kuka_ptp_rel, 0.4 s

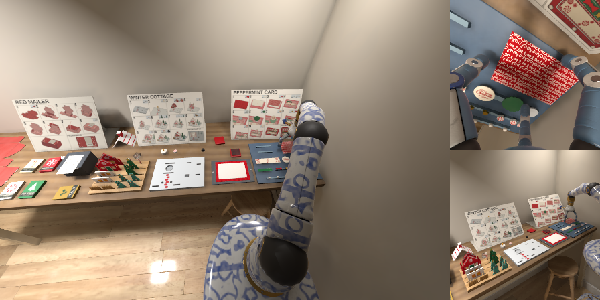R joints 27 63 -3 50 3 68 60, 613 -296 47, 0 1 -100, 0 -100 -1, 117, tips 0 -66 147, 58 33 147, -57 33 147. Torso joints 505. Base. Head -5 49. Camera 18 144 727, 65 -6 -76, -9 -100 0

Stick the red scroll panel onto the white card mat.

PTP_REL {A1 0.03, A2 0.84, A3 -0.01, A4 -0.90, A5 0.03, A6 0.07, A7 -0.01}
GRIP(117.2)
